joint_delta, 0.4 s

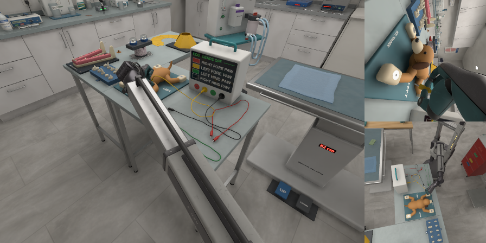R joints -29 101 284 -47 -62 2, 868 295 963, 33 -62 -71, 92 37 11, 0, tips 19 37 104, 19 57 103, 7 32 70, -8 29 64, -17 31 57. Torso joints 451. Base. Camera 38 170 1437, 74 -2 -67, -3 -100 0

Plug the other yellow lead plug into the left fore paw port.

R465475503428522404501t501509494i502490495m500500500r500500499l500500501 B500500500
